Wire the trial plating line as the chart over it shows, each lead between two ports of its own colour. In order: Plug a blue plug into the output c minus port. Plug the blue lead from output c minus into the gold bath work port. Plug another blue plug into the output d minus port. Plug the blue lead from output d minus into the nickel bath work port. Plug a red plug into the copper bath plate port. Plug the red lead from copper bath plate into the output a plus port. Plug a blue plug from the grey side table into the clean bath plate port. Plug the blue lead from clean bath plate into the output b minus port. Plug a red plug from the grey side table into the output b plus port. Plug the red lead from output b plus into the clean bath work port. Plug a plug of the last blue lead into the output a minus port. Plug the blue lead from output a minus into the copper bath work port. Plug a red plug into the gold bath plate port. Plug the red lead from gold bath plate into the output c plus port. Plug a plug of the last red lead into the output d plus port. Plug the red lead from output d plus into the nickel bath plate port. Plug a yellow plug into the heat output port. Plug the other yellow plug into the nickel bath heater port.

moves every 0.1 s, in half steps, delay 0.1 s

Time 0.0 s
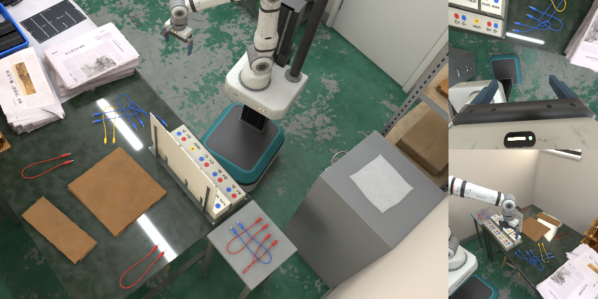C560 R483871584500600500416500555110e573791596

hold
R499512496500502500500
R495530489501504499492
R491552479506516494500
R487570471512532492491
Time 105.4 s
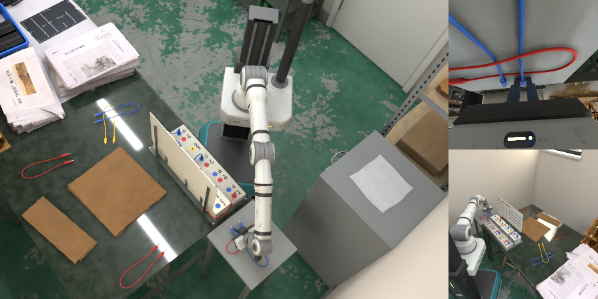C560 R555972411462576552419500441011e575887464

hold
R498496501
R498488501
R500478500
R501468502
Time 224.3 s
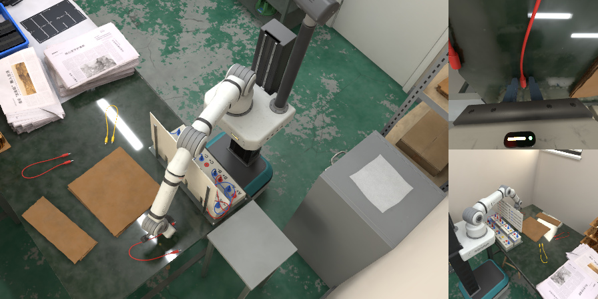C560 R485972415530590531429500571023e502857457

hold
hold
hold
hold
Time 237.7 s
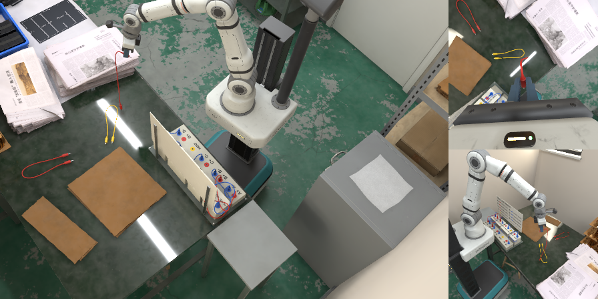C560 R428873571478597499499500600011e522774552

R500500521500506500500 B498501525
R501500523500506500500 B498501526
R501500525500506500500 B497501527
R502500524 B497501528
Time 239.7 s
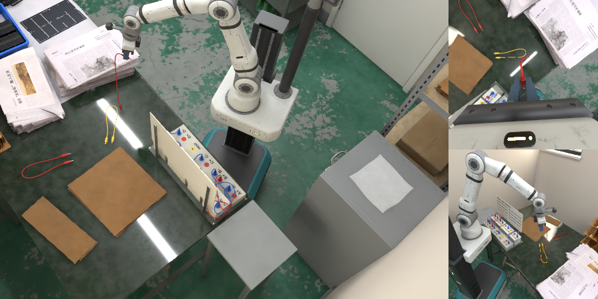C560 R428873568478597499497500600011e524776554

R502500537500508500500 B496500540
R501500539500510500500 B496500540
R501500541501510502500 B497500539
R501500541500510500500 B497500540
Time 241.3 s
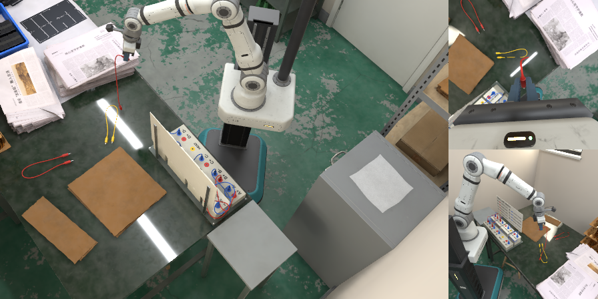C560 R428873566477597499496500600011e526778557

R501500546500510500500 B496497543
R499500544502512499500 B496496542
R499500546502512500500 B496496540
R498500548500512500500 B496495540
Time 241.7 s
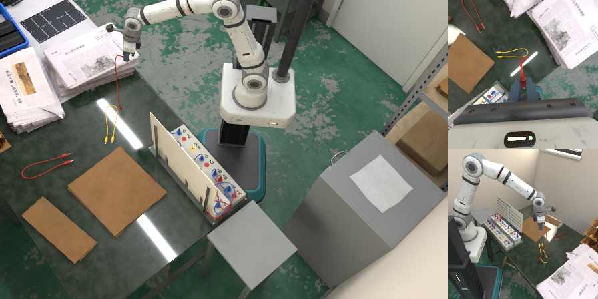C560 R428874565477597499495500600011e527778557

R498500551500512500500 B496495538
R499500551500512500500 B496495538
R500500549500512500500 B497494537
R501500548500512500500 B497494536
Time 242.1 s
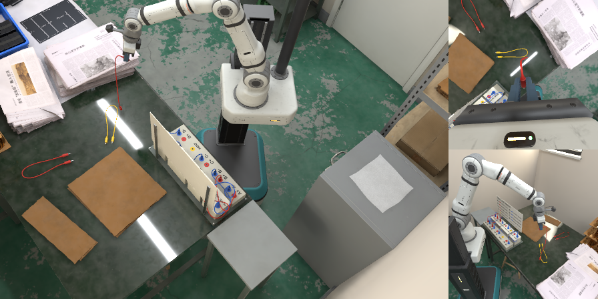C560 R428873566477597499495500600011e527779559

R500500548500510500500 B497494536
R499500546502510500500 B497493536
R499500544502510500500 B497493536
R499500544500512500500 B497492535
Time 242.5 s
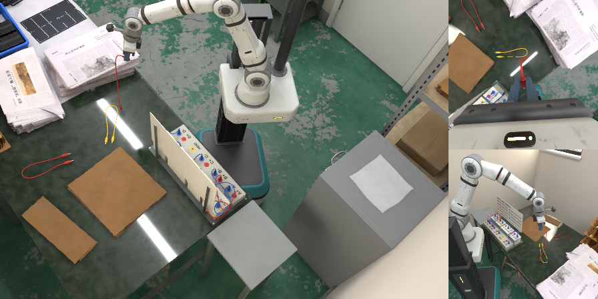C560 R428873566477597499495500600011e527779560

R498500544500512500500 B497491534
R499500546500512500500 B497491535
R500500546500510500500 B498491534
R499498544500510500500 B498490532
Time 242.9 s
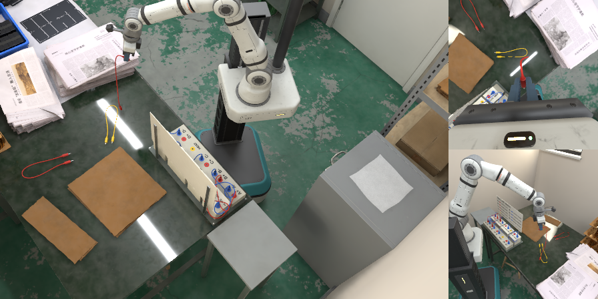C560 R428874566478597499495500600011e528780562

R498500546500512500500 B498489532
R497500544500512500500 B498489534
R499500542500510500500 B498488533
R498498542502510500500 B498488530
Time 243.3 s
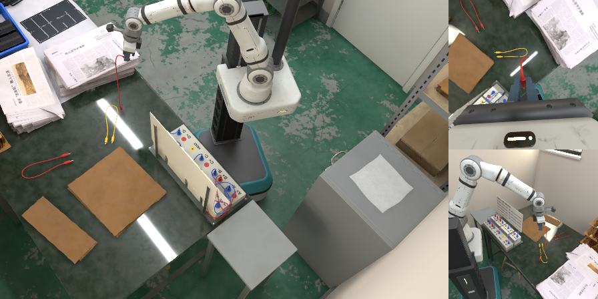C560 R429873566478597498495501600011e528780563

R497500544502510500500 B498487529
R498500546500510500500 B499486529
R499500544500510500500 B500486529
R499500540500510500500 B499485529
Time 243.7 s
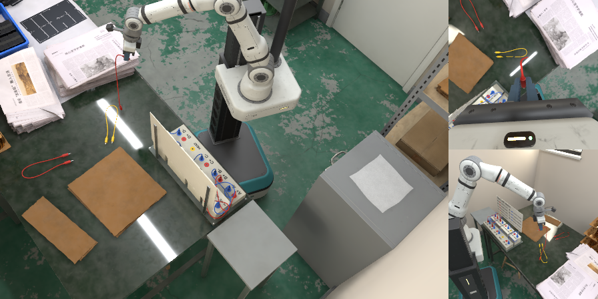C560 R428873567478597499495500600011e528781565

R497500538500510500500 B499485529
R498500538500510500500 B499484527
R498500543500510500500 B499483525
R498500541500510500500 B500483525
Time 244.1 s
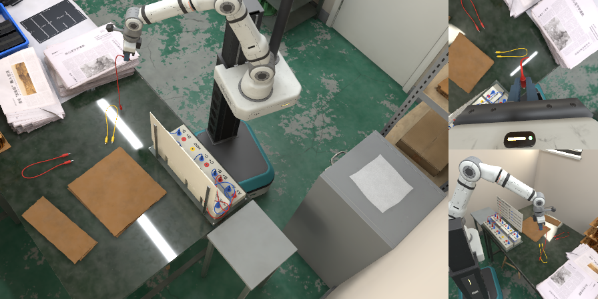C560 R429873567478597498495500600011e528781566

R497500541502510501500 B500482524
R497500539502510501500 B500481525
R498498535500510500500 B500481524
R497500537500510500500 B500480522
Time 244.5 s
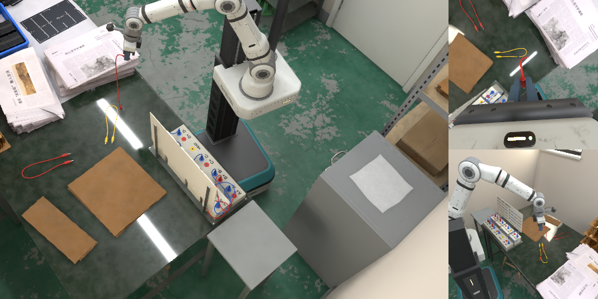C560 R429873567477597499495500600011e528781568

R498500537500508500500 B501479521
R500500536500508500500 B501479520
R500498534500508500500 B501478521
R497500531500508500500 B501477521
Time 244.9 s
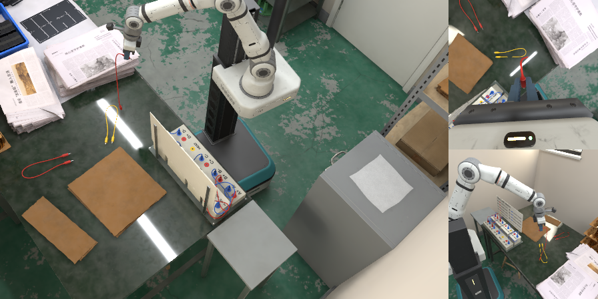C560 R428873568478597499496500600011e528781570

R498500532500508500500 B501477520
R499500528500508500500 B501476521
R499500528502508501500 B501476521
R498502530500508500500 B501475520
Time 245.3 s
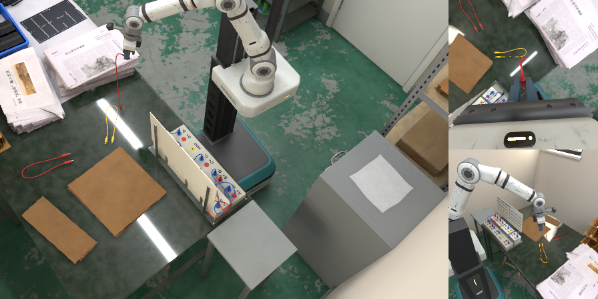C560 R428873568478597499496500600011e528782571

R499500526500508500500 B500475521
R499498526500506500500 B500474519
R496500530500506500500 B500473517
R498500530500508500500 B500473517
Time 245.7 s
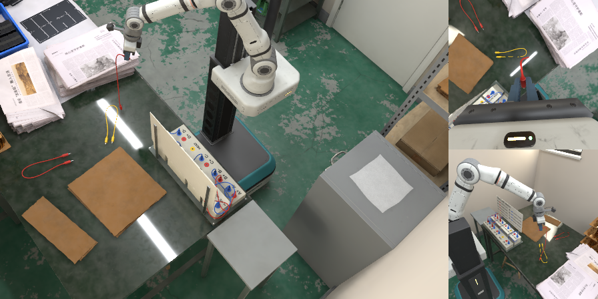C560 R428873568478597499496500600011e529782572

R500500525500508500500 B499472517
R497500526500506500500 B499471515
R498500524500506500500 B499471514
R499500525500506500500 B499471512
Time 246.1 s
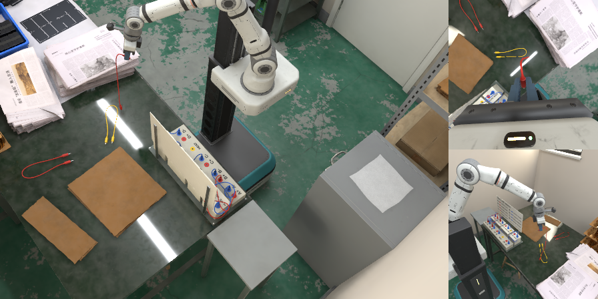C560 R428874568478597499496500600011e528782573

R500500523500506500500 B499470513
R499500521502506501500 B499469513
R498500518 B499469513
R499498516500504500500 B498469513
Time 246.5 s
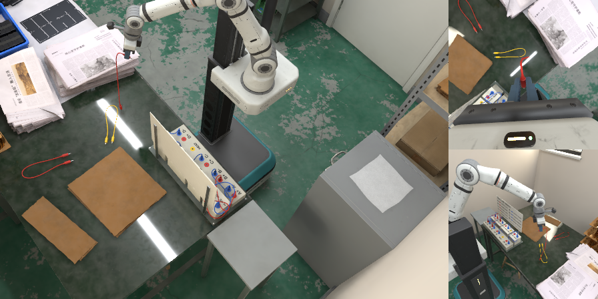C560 R429874569477597499497500600011e529782574

R499498516500504500500 B498468513
R497500515500504500500 B498468512
R498502518500504500500 B497467510
R500500514500504500500 B497467511
